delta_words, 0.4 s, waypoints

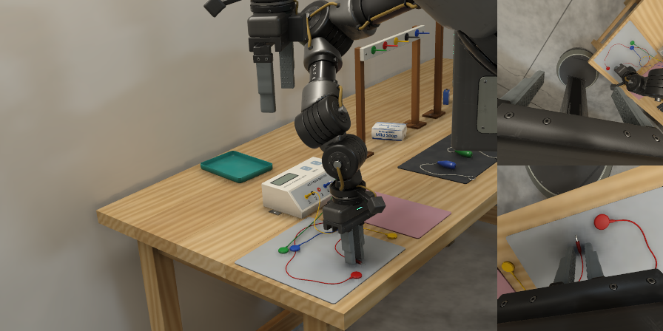R 155 697 1194, 6 100 -6, -72 0 -69, 17. L 21 286 982, 0 100 0, 28 0 96, 110. Camera 713, -3 38 93, 100 8 0

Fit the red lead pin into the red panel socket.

R down 5 near 1 L right 0
